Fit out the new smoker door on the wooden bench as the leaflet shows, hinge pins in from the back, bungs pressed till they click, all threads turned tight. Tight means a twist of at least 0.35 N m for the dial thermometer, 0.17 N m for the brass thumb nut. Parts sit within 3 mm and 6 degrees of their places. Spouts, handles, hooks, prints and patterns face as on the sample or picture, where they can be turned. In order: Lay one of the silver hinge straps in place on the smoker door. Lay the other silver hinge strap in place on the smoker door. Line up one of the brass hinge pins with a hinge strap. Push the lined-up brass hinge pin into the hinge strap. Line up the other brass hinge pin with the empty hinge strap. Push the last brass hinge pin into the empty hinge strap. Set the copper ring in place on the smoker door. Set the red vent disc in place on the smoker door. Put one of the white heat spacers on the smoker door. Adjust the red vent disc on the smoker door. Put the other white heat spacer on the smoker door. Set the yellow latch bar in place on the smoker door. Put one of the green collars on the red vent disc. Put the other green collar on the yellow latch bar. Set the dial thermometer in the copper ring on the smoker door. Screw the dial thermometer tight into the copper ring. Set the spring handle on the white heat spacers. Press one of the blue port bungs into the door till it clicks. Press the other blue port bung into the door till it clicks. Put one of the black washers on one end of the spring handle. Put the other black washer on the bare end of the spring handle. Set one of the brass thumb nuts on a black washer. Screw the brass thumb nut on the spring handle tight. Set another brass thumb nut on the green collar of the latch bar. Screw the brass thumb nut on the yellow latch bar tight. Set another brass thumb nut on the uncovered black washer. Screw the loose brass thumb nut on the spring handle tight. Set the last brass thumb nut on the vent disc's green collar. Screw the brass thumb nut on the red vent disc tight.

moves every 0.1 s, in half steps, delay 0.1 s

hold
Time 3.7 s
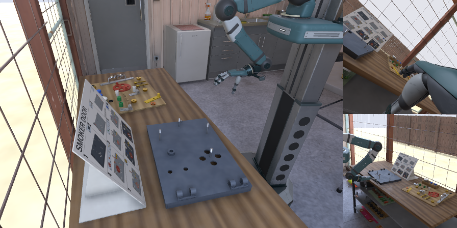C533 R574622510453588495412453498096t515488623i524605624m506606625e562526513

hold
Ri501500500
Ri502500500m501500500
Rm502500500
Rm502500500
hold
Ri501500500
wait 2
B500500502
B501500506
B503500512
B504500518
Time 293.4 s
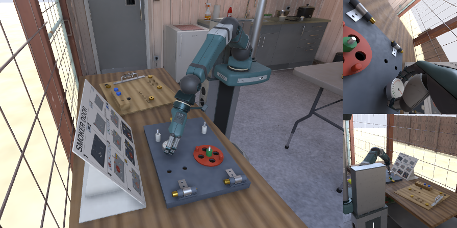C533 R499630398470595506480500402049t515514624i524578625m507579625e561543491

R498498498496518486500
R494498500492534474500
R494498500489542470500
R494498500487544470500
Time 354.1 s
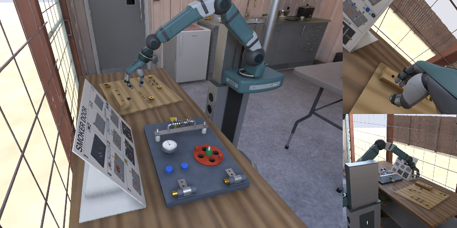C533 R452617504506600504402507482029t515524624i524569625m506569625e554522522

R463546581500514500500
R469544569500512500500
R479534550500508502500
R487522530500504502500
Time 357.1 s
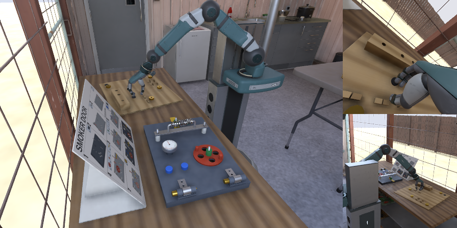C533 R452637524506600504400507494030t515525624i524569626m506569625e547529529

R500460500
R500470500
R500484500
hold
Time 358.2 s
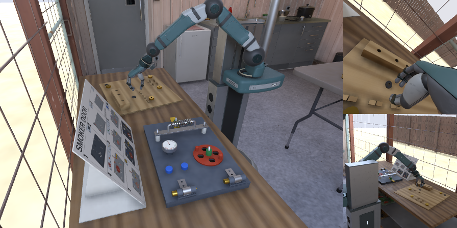C533 R451630524507600504400507494030t515525624i524569626m506569625e549526529

Rt500499501i500502500m500499500
Rt500491502i499511502m500492496
Rt500479502i497524501m499481479
Rt500470499i493530498m500476460
Rt500472497i493525496m501485459
Ri494514497m501494476
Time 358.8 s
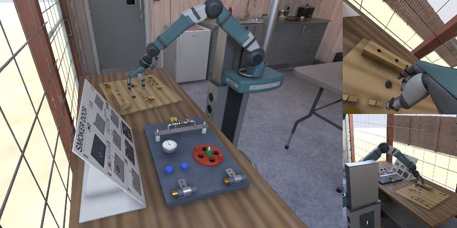C533 R451630524507600504400507494050t515505626i521592627m505549603e549526529

Rm500498491
Rm500500495
hold
hold
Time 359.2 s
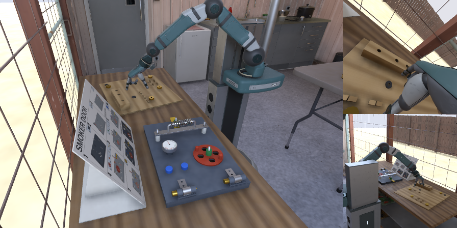C533 R451630524507600504400507494071t515488623i515606624m506543577e549526529

R498500500498504500500t500509501i500485502
R492500498494508502500t500511501i500482498
R486504498490514506500t500514500i500485495
R484506498488518508500t500511496i501487484
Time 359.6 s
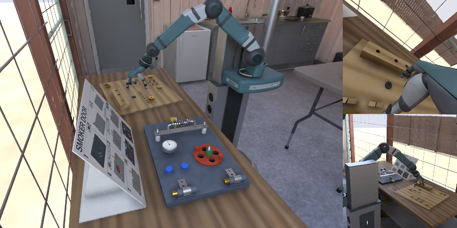C533 R450630524505600500400505498054t515497624i515589624m506544575e549527529

R484506498488518508500t500512489i501489485
R486506498488516506500t500512484i501490490
R490504498492512504500t501510487i501490497
R494502500496506504500t501512492i500494499
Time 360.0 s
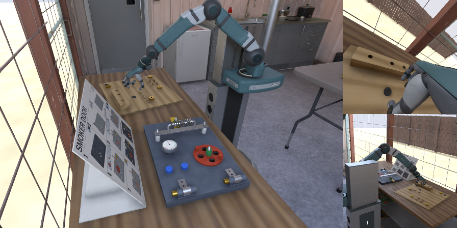C533 R447632523500600491401501511031t516513612i516575608m506544575e548528529

Rt501507498i500499500
R500500500t500506498i501494498m500500498
Rt500500499i500498500m500500499
Rt500501499i500499500
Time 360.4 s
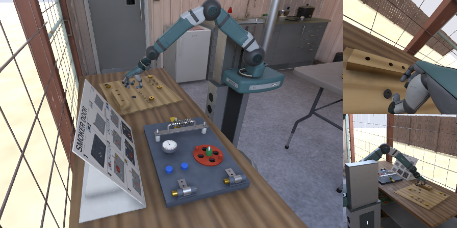C533 R446632523499599490401500512018t516523607i517568607m506544574e547528529

R500502500t501501500i500501501m500500501
R500518498t500507498i501493497m500500499
R500534494t500502500i500501500m500500501
R500550492i500502501
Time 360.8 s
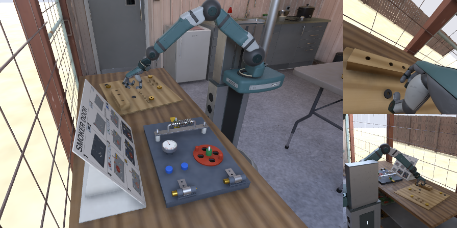C533 R446633523499599490401500512016t517525606i517567607m506544574e547529529

R500556494500500500500t500498501m500500501
R500544496
R500526498
R500512500
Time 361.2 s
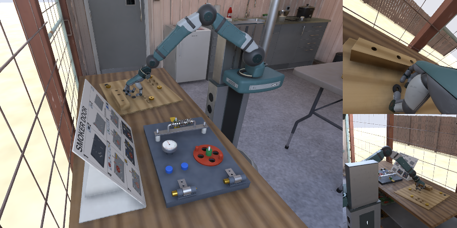C533 R446644521499599489401500512016t517525606i517569608m506544574e543535529

hold
R500500500500500500500
Rt501505500i500495500
hold
Ri501495500
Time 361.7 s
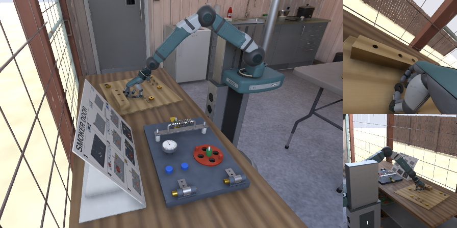C533 R446645521499599489401500512013t517527606i517567608m506544574e542535528

Ri500495500
Rt500497500i500499500
Rt500500499i500498499m500500499
Rt500503498i501496497m500500497
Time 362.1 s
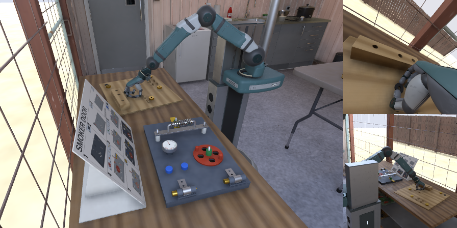C533 R446645521499599489401500512011t517528606i518563608m506544574e542535528

Rt500506498i501494497
Ri501494498m500500497
Rt500506498i501493498m500500497
Rm500500497
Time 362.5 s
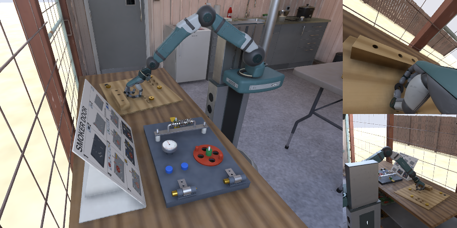C533 R446645521499599489401500512009t517529606i518563608m506544571e542535528

Rm500500497
Rm500500497
R500500500
R500492500m500500497
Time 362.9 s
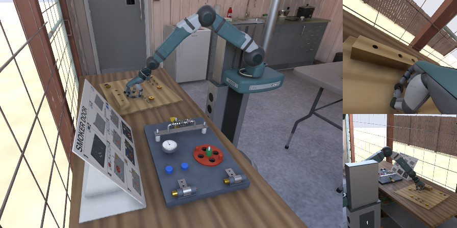C533 R446645521499599489401500512009t517529607i518563608m506544567e542535528

R502478500
R502452498
R502430494500498500500m500501498
R504412488
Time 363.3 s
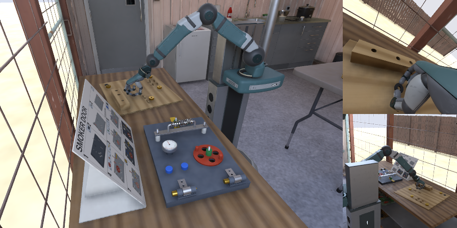C533 R446640521499599489401500512009t517529607i518563608m506544564e544532528

R508404480500496500500
R515408464500494500500
R521422446500490500500
R527448426500486500500
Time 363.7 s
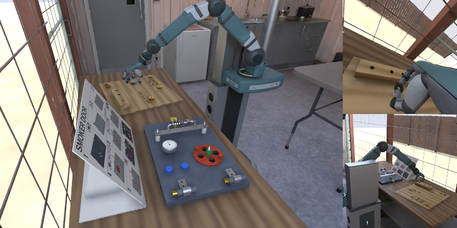C533 R449618515499599489400499508009t517529607i518563608m506545563e555520526

R534474411500484498500
R536492403500482498500
R538500401500482500500
R538500401500482500500
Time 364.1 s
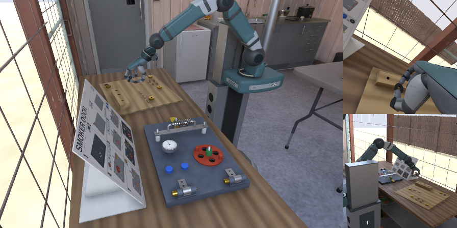C533 R456613496500599490400500495009t517529607i518563608m506545563e560517519

R538498401500482500500
R538500401500482500500
R540500401500482500500
R540500399498482500500
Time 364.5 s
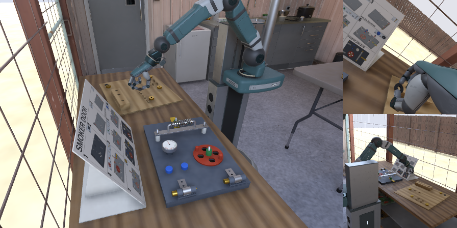C533 R463613478501599490401500483009t517529607i518563608m506545563e563516514

R538500399500482500500
R538502401500482498500
R540504401500482498500
R540508401498482500500
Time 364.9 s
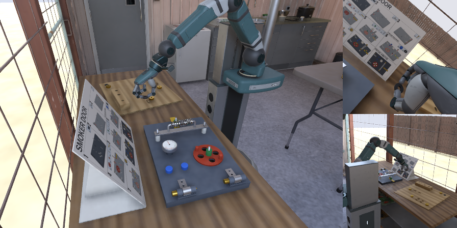C533 R471613456503599490405500469009t517529607i518563608m506545563e565517507

R540512401498482500500
R538522403500482500500
R536530407500484500500
R533534417498486500500
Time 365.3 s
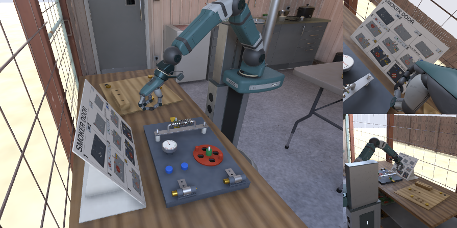C533 R480617433505599491411501455009t517529607i518563608m506545563e565522496

R529534428498488500500
R523526450498492500500
R515516470498494500500
R506508486
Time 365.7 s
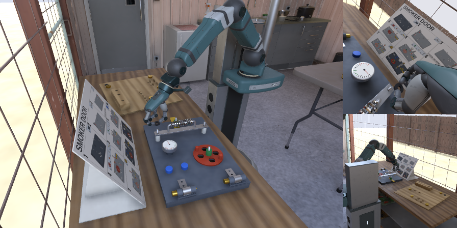C533 R485623420506599491414500448009t517529607i518563608m506545563e564525491

R502502494
hold
hold
R500508500500500500500
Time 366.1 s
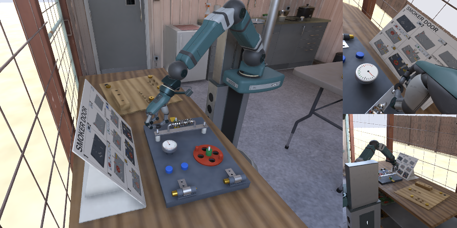C533 R486624418506599491415500447009t517529607i518563608m506545563e564526490

R500516500
R498518500
R500514500
R500508500
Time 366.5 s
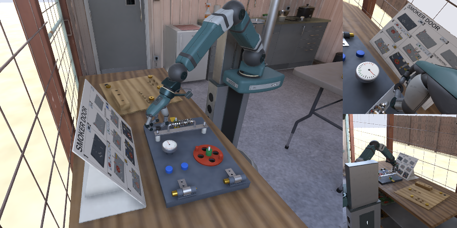C533 R486627418506599491415500447009t517529607i518563608m506545563e563528489

hold
hold
hold
R500510500
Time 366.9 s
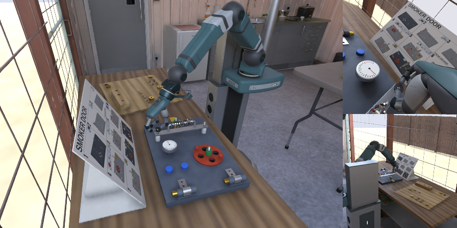C533 R486628418506599491415500447009t517529607i518563608m506545563e563528489

R500518500
R500520500
R502514500t501504498i501495498
R502508500t500501499i500498499
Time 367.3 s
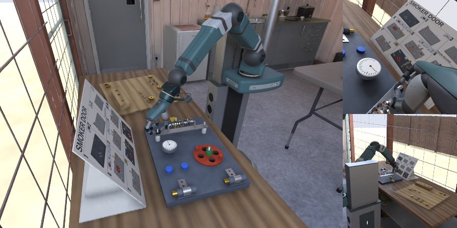C533 R486631418506599491415500447009t517530607i518563608m506545563e562529488

Rt500499500i500501500
Rt499496501i499503500
R500502500t499495501i499504500
Rt500498500
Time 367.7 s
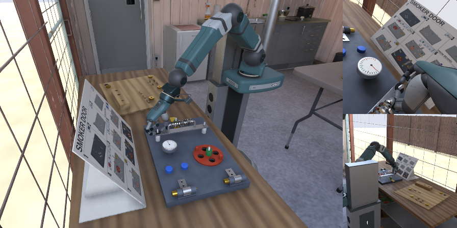C533 R486632418506599491415500447012t517527607i517565608m506545563e562530488

hold
hold
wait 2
R500480500i500501500m500499502
R498456502t500498500i500502500m500499506
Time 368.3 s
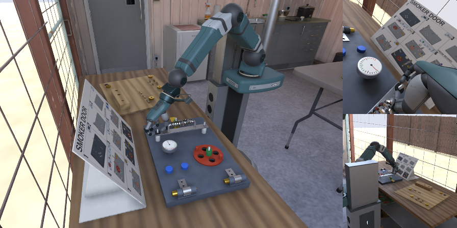C533 R486630418506599491415500447015t517526607i517567608m506544563e562529488

R494432516502498502500m500498507
R485416532504498504500m500499507
R473432558506500504500m500500505
R463458579508504504500m500501504
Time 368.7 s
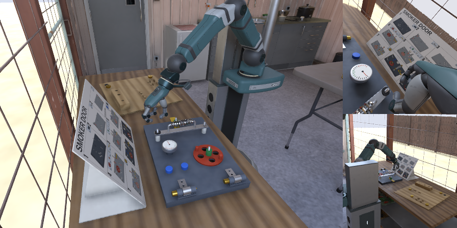C533 R483615425503600494415499447016t517525607i517569608m506543572e566522494

R456482591508506504500
R452494595506508504500
R452500599506508504500
R452500601508508504500
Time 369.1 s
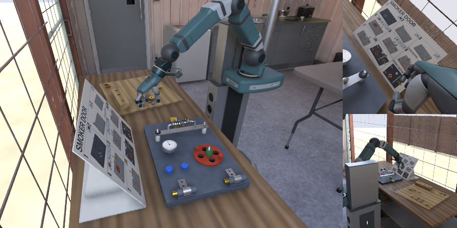C533 R473613446500600498412499452017t517524607i517569608m506544574e564519502

R452500599508508504500
R448500597508508502500
R436500589508508502500
R423500575508506504500
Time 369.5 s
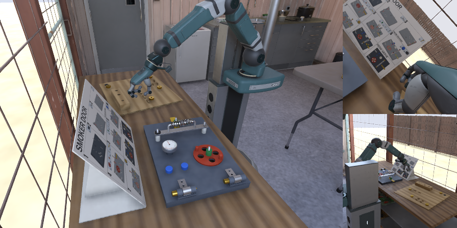C533 R463612464498600504410500457017t517524607i517569608m506544574e561519508

R409506556508504504500
R401512540506502502500
R401528530506502502500
R408546524504502502500
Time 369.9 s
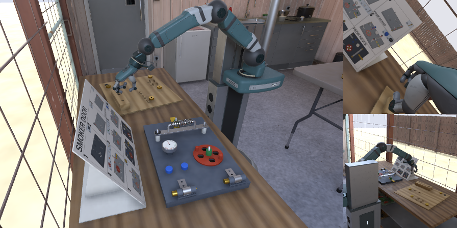C533 R440615476497600509409501459017t517524607i517569608m506544574e547533510

R420556521502504502500
R434558517500506502500
R454544513
R472526508
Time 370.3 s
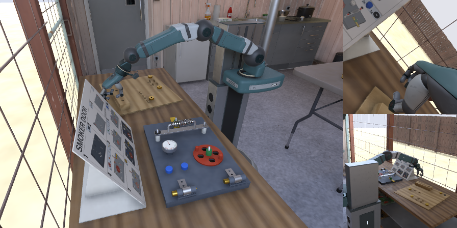C533 R427626480497599510408501462017t517524607i517569608m506544574e537549510

R488512504
hold
R500500500
hold
hold
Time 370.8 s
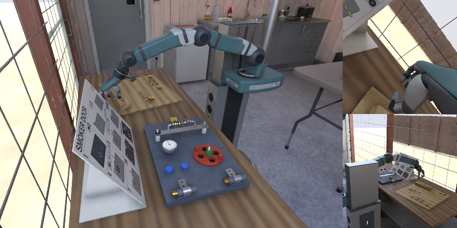C533 R424628480496599510407500462017t517524607i517569608m506544574e535555510

B495500500
B485500500
B474500500
B464500500
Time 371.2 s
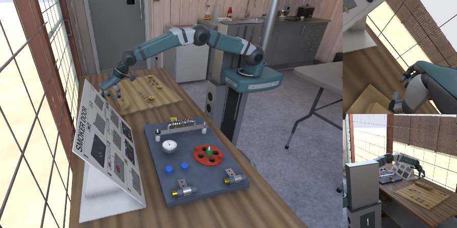C533 R423628484496599510407500462017t517524607i517569608m506544574e534554513

B455500500
B448500501
B442500501
B438500500
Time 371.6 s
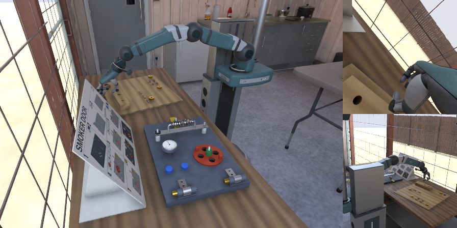C533 R415628507496599510407500462017t517524607i517569608m506544574e525554537

B435500500
B434500500
B435500500
B437500500
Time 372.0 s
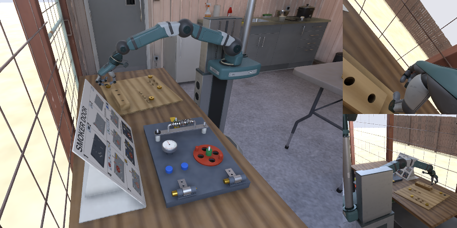C533 R407628532496599510407500462017t517524607i517569608m506544574e519554558

B442500500
B448500500
B455500500
B464500500
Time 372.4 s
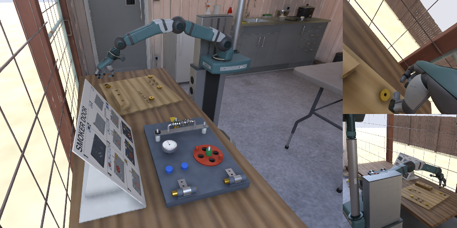C533 R398628557496599510407500462017t517524607i517569608m506544574e509554587

B474500500
B484500500
hold
hold
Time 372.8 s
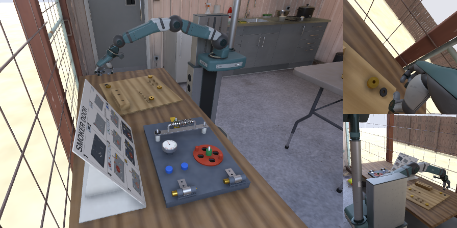C533 R395628565496599510407500462017t517524607i517569608m506544574e506554594

R502502498 B500500500
R500512500
R500524500
R502544494
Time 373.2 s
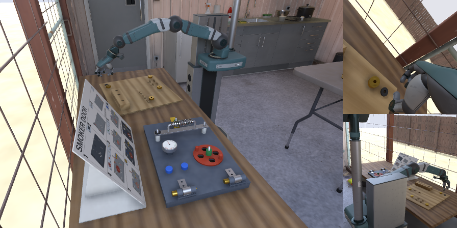C533 R396631564496599510408500462017t517524607i517569608m506544574e506556594

R502558492
R500556498
R500544500
R500530498
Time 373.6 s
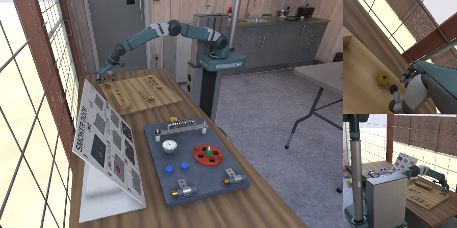C533 R396643563496599510408500462017t517524607i517569608m506544574e504562594

R500518498
hold
hold
Rt500505500i500495500
hold
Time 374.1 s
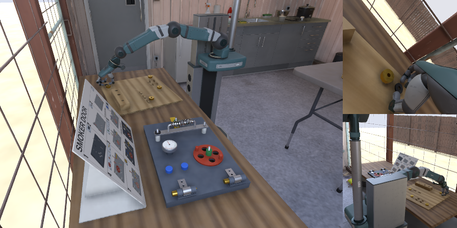C533 R396645563496599510408500462017t517524607i517569608m506544574e504563593

Ri500495500
Ri500495500
Ri500498500
Rt500499499i500498499
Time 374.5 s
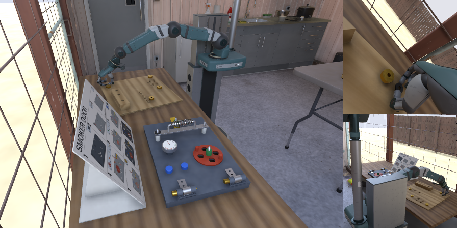C533 R396645563496599510408500462010t517529607i518564608m506544574e504563593

Rt501502498i501496498m500500497
Rt501505497i501495497
Rm500500497
Rt500507497i501493497m500500497
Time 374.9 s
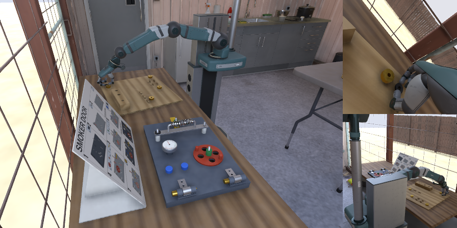C533 R396645563496599510408500462010t518528607i518564607m506544572e504563593

Ri501493498m500500497
Rm500500497
hold
Rt500506497m500500497
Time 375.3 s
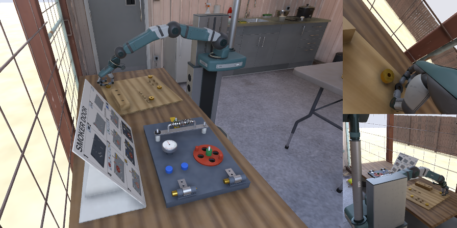C533 R396645563496599510408500462010t518529607i518564608m506544568e504563593

R500492502
R500476504
R502446500m500501497
R506420494
